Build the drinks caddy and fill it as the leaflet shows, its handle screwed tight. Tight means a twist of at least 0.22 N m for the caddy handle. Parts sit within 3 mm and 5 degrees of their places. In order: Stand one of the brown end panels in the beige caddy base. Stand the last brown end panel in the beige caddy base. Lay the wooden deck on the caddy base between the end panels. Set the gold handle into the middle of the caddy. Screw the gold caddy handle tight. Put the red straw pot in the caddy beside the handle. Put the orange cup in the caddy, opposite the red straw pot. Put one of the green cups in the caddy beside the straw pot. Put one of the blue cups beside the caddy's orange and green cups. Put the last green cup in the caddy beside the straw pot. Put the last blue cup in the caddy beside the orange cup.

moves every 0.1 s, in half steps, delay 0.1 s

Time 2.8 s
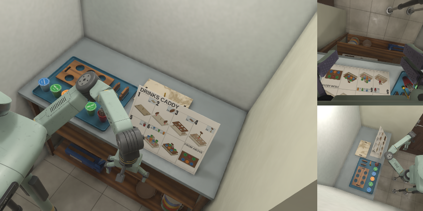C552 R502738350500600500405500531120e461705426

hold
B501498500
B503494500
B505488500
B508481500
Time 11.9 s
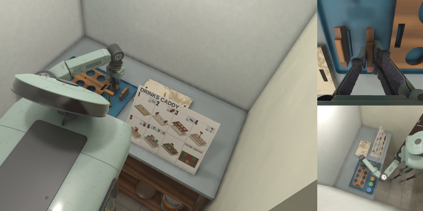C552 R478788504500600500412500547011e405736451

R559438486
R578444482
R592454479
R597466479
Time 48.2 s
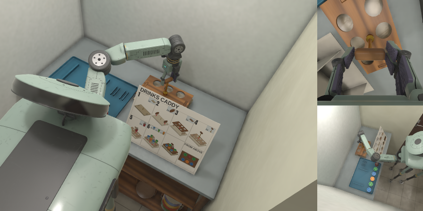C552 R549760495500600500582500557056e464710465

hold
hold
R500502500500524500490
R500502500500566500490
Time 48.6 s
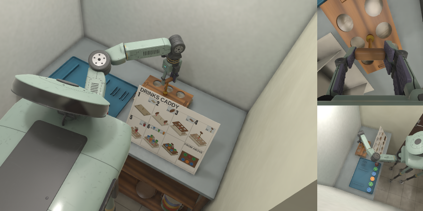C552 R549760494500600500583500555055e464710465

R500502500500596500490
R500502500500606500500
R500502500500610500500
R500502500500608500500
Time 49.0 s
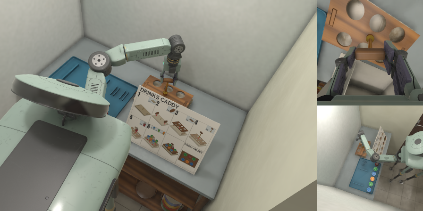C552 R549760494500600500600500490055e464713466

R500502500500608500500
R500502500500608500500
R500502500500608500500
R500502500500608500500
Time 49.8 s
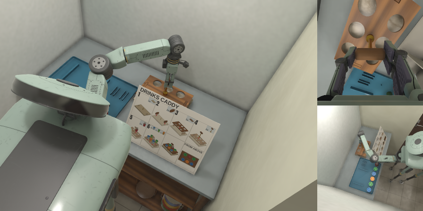C552 R549760494500600500480500402055e465721468

R500502500500606500500e499492498
R500502500500608500500
R500502500500608500500
R500502500500606500500
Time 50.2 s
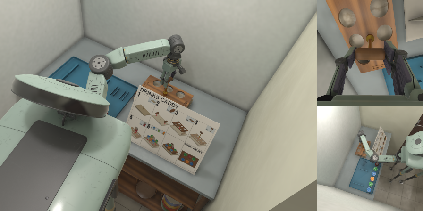C552 R549760494500600500422500437055e465720468

R500502500500606500500e499490498
R500502500500606500500
R500502500500608500500
R500502500500606500500
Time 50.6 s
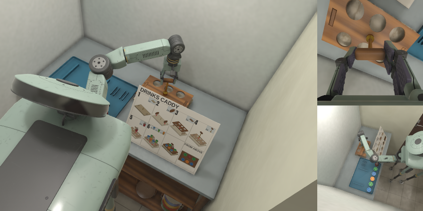C552 R549760494500600500402500519055e465721469

R500502500500608500500
R500502500500608500500
R500502500500586500500
R500502500500542500500
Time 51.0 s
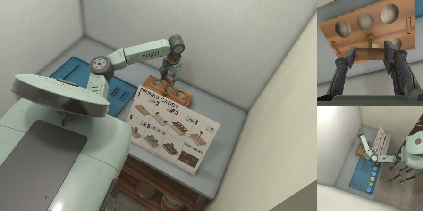C552 R549760494500600500440500580055e466723469

hold
hold
R500502500500498500510
R500502500500498500508
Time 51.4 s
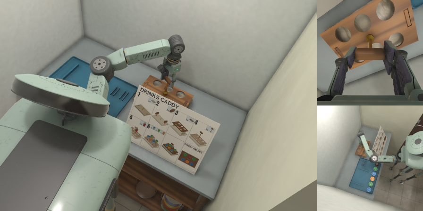C552 R549760494500600500444500583056e466724469

hold
hold
R500498500500492500504
R500500500500456500500
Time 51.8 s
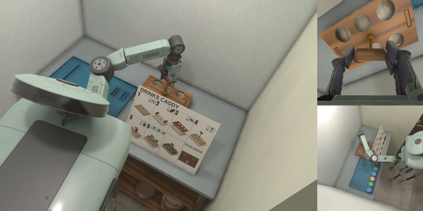C552 R549760494500600500443500582063e466724469

R500500500500418500500
R500500500502398499500
R500498500500392500500
R500500500500392500500
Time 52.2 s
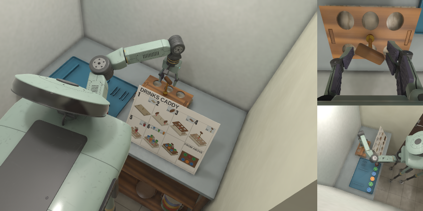C552 R549760494500600500404500528067e465721469

R501500502500392500500
R500500500500392500500
R500500500500392500500
R500500500500390500500
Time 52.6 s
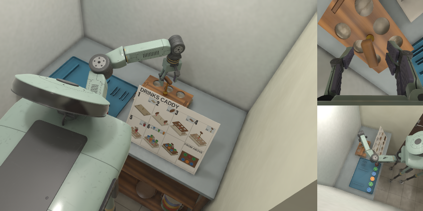C552 R549760495500600500408500460067e465719468

R500500500500394500500
R500500500500392500500
R500500500500392500500
R500498500500394500500
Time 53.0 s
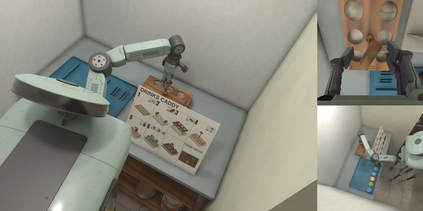C552 R549760495500600500464500407067e465716467

R500500500500394500500
R500500500502392499500
R500500500500392500500
R500500500500394500500e499498498
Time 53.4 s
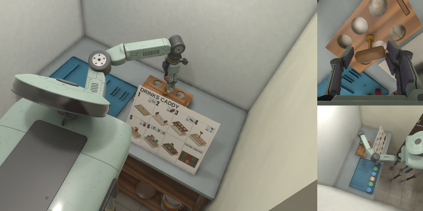C552 R549760494500600500548500412067e464711465

R500500500500392500500
R500502500500392500500e497498499
R500498500500392500500e499504503
R500500500500392500500
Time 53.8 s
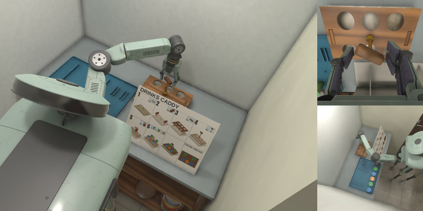C552 R549760494500600500596500473067e464711465

R500502500500394500483e501494497
R500500500500394500500e498504501
R500498500500400500500
R500500500500434500500
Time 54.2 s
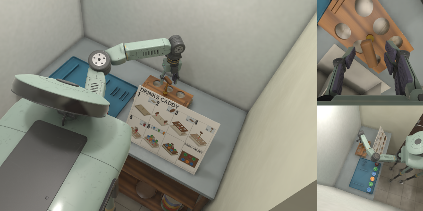C552 R549760495500600500588500547053e464710465

R499500498500476500500
hold
R501500502500500500468
hold
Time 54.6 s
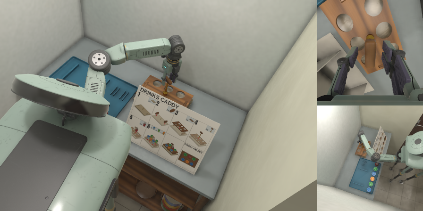C552 R549760494500600500583500556050e464710464

R500500500
hold
hold
hold
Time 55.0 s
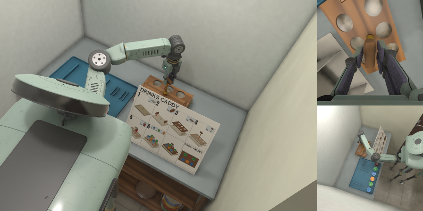C552 R549760494500600500583500556020e464710464

hold
hold
R500500500500508500490
R500500500500544500490
R500500500500582500490
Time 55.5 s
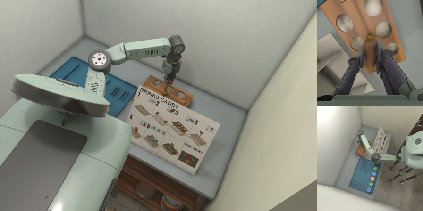C552 R549760494500600500584500555019e464710464

R500500500500602500500
R500500500500608500500
R500500500500608500500
R500500500500608500500
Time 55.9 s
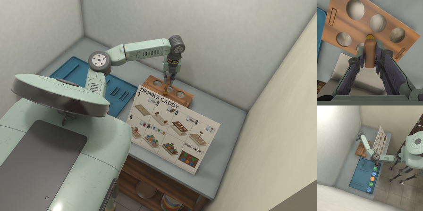C552 R549760494500600500598500480019e464714466

R500500500500606500500
R500500500500608500500
R500500500500608500500
R500500500500606500500
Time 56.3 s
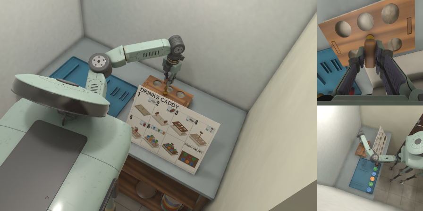C552 R549760494500600500563500422019e464717467

R500500500500606500500
R500500500500608500500
R500500500500608500500
R500500500500606500500e500500500
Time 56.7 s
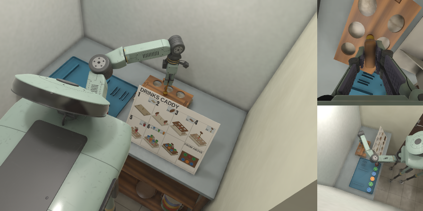C552 R549760494500600500489500401019e465720468

R500500500500608500500
R500500500500608500500
R500500500500610500500
R500500500500610500500e503502501
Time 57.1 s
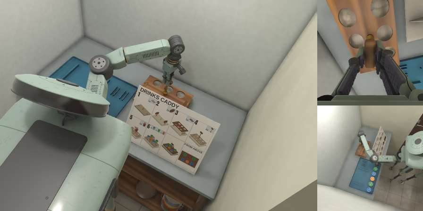C552 R549760494500600500423500436019e465721469

R500500500500606500500e499484496
R500500500500608500500
R500500500500608500500
R500500500500610500500
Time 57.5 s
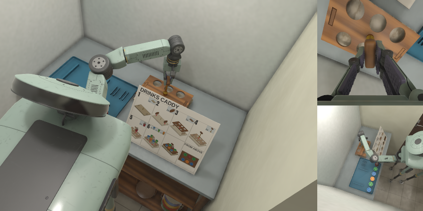C552 R549760494500600500402500520019e465721469

R500500500500608500500
R500500500500600500500
R500500500500566500500
hold
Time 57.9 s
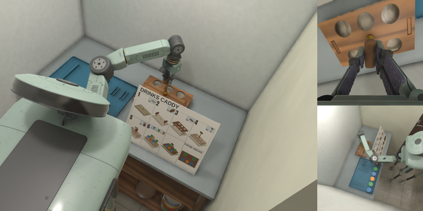C552 R549760494500600500440500580019e465724469

hold
hold
R500500500500500500525
hold
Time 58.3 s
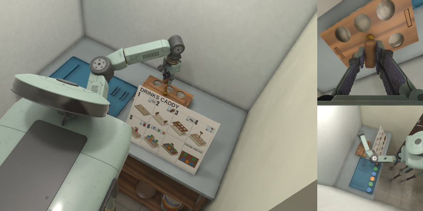C552 R549760494500600500444500583020e465724469

hold
hold
hold
hold
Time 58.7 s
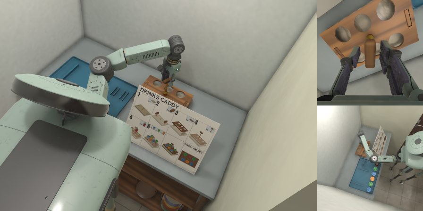C552 R549760494500600500444500583044e465724469

R500500500500476500523
R500500500500434500500
R500500500500404500500
R500500500500396500500
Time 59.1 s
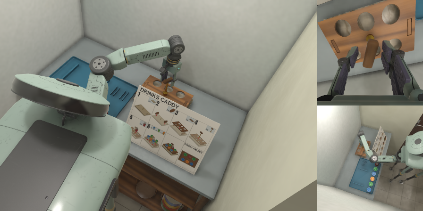C552 R549760494500600500416500554056e465722469

R500500500500392500500
R500500500500390500500
R500500500500392500500
R500500500500392500500
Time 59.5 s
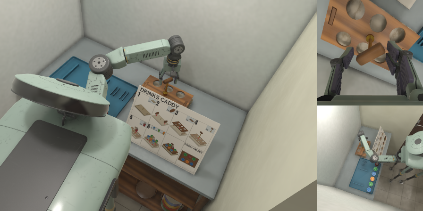C552 R549760494500600500401500489067e465720468

R500500500500392500500
R500500500500394500500
R500498500500392500500
R500500500500392500500
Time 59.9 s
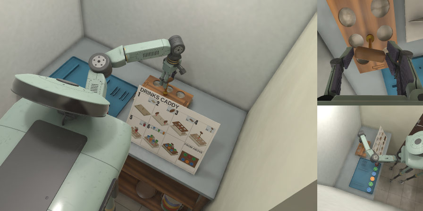C552 R549760494500600500437500422067e464717467

R500500500500392500500
R500500500500392500500
R500500500500392500500
R500500500500392500500
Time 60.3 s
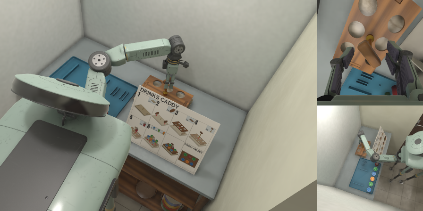C552 R549760494500600500521500402067e464712465

R500500500500394500500e499492496
R500498500500394500500e497498499
R500500500500392500500
R500500500500392500500e498504501
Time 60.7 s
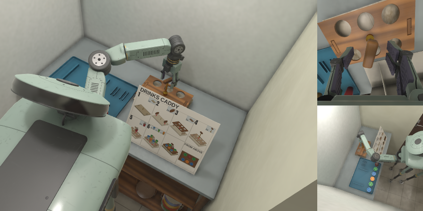C552 R549760494500600500578500438067e464711465

R500500500500394500500
R500500500500394500500e499498498
R500500500500394500500e499506503
R500500500500392500500
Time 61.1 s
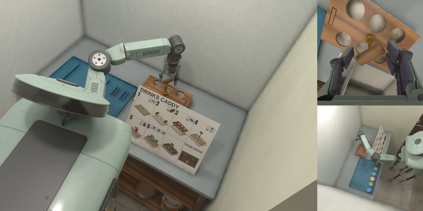C552 R549760494500600500598500521067e464711465

R498502501500416500500
R500498500500458500500
hold
hold
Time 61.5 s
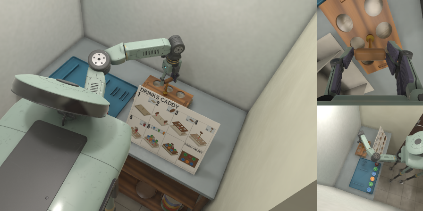C552 R549760494500600500582500557067e464709464

R500502500500502500487
hold
R500500500
hold
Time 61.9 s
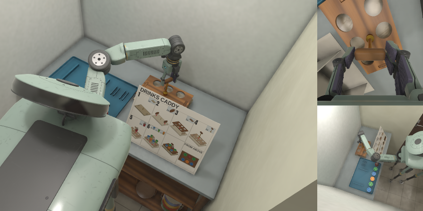C552 R549760494500600500583500556058e464709464

hold
hold
R500500500500524500490
R500500500500564500490
R500500500500594500490
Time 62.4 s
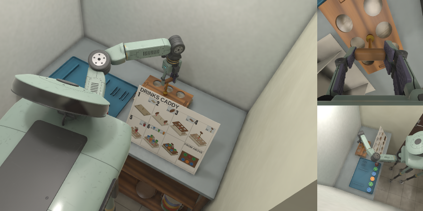C552 R549760494500600500589500545055e464711465

R500500500500606500500
R500500500500608500500
R500500500500608500500
R500500500500606500500
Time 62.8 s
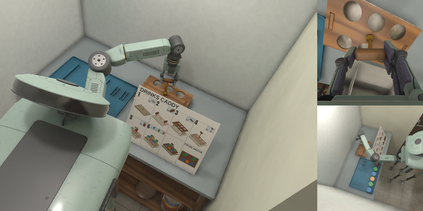C552 R549760494500600500598500480055e464714466

R500500500500606500500
R500500500500606500500
R500500500500606500500
R500500500500608500500
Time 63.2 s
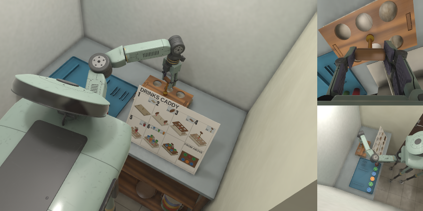C552 R549761494500600500548500412055e465718468

R500500500500610500500
R500500500500608500500
R500500500500608500500
R500500500500606500500e497496499
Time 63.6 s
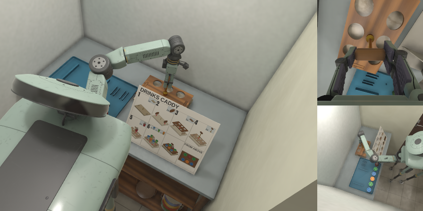C552 R549761494500600500471500404055e465721469

R500500500500608500500
R500500500500608500500
R500500500500606500500
R500500500500606500500e499494498
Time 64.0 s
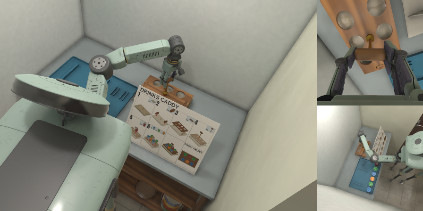C552 R549761494500600500416500445055e465721469

R500500500500608500500e499486496
R500500500500608500500
R500500500500608500500
R500500500500608500500
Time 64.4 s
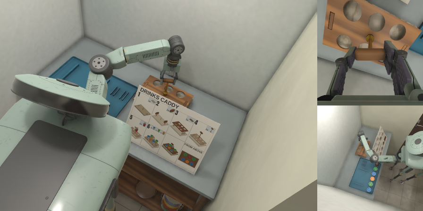C552 R549761494500600500402500519055e465721468

R500500500500608500500
R500500500500584500500
R500500500500542500500
hold
